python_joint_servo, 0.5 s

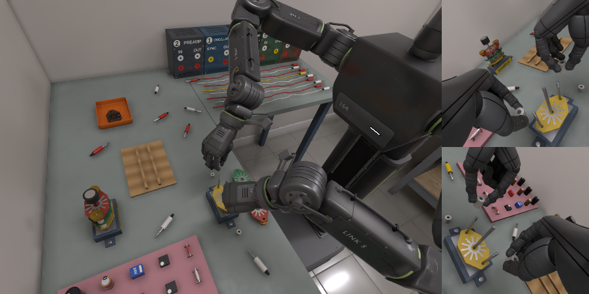R joints 110 32 -119 106 68 -44 62, 545 -51 137, -2 3 -100, 90 43 0, 5, tips 13 30 104, 18 47 105, 3 49 106, -10 42 102, -23 44 92. L joints 64 37 -61 101 65 -65 38, 554 52 137, -13 -28 -95, -91 42 0, 2, tips 13 -27 104, 13 -48 106, 6 -37 56, -8 -35 50, -18 -34 45. Torso joints 697. Base. Camera 738 275 619, -34 -59 -73, -91 41 9
right.servo_j([1.915, 0.561, -2.074, 1.855, 1.186, -0.765, 1.089])
right.gripper.move(0.005)
right.move_thumb(0.013, 0.030, 0.104)
right.move_index(0.018, 0.047, 0.105)
right.move_middle(0.003, 0.049, 0.106)
right.move_ring(-0.010, 0.042, 0.102)
right.move_little(-0.023, 0.044, 0.092)
left.servo_j([1.116, 0.641, -1.067, 1.763, 1.131, -1.142, 0.661])
left.gripper.move(0.002)
left.move_thumb(0.013, -0.027, 0.104)
left.move_index(0.013, -0.048, 0.106)
left.move_middle(0.006, -0.037, 0.056)
left.move_ring(-0.008, -0.035, 0.050)
left.move_little(-0.018, -0.034, 0.045)
torso.move(0.697)
base.move(0.000, 0.000, 0.000)

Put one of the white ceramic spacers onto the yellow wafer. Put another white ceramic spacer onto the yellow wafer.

right.servo_j([1.892, 0.505, -2.060, 1.825, 1.164, -0.772, 1.130])
right.gripper.move(0.000)
right.move_thumb(0.012, 0.035, 0.103)
right.move_index(0.017, 0.045, 0.104)
right.move_middle(0.003, 0.045, 0.104)
left.servo_j([1.107, 0.617, -1.080, 1.783, 1.090, -1.139, 0.707])
left.gripper.move(0.000)
left.move_thumb(0.013, -0.035, 0.102)
left.move_index(0.014, -0.041, 0.103)
left.move_middle(0.005, -0.037, 0.056)
left.move_ring(-0.009, -0.034, 0.051)
left.move_little(-0.017, -0.034, 0.046)
